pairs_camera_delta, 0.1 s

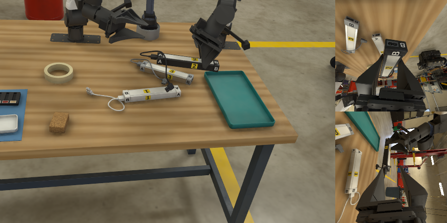R -80 -268 1291, 86 48 -17, 29 -74 -61, 44. L 120 -158 1267, -54 76 38, 6 48 -87, 41. Camera 815, 12 -77 -62

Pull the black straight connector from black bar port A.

R: position x=+15 y=-8 z=+19 rotation rx=+0.8 ry=-2.5 rz=-1.9 | L: position x=+18 y=-36 z=+27 rotation rx=+0.6 ry=+2.3 rz=+3.8 grip=-10
